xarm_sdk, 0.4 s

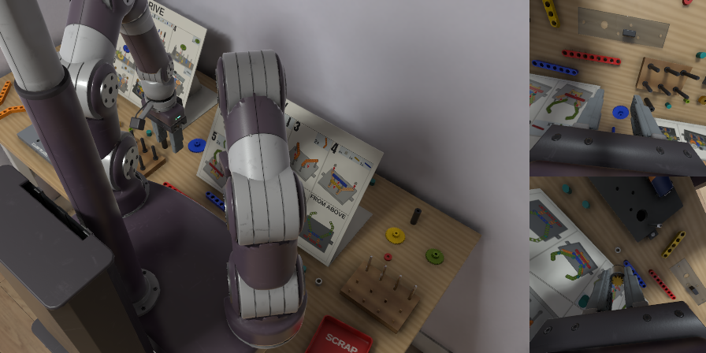R 291 55 138, 0 0 -100, -87 50 0, 22. L 292 300 130, -1 -1 -100, 0 100 -1, 45. Base. Camera -209 -410 1029, 49 40 -78, 64 -77 0
right.set_servo_cartesian([290.8, 55.4, 137.9, 179.8, -0.1, -120.1])
right.set_gripper_position(203)
left.set_servo_cartesian([292.3, 300.3, 130.4, -179.6, -0.9, -179.9])
left.set_gripper_position(406)
base.move(0.0, 0.0, 0.0)

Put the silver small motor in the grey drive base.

right.set_servo_cartesian([285.7, 54.0, 139.9, 180.1, 0.2, -120.1])
right.set_gripper_position(0)
left.set_servo_cartesian([287.2, 298.8, 132.7, -179.7, -0.5, -179.8])
base.move(-91.5, -21.4, 0.0)
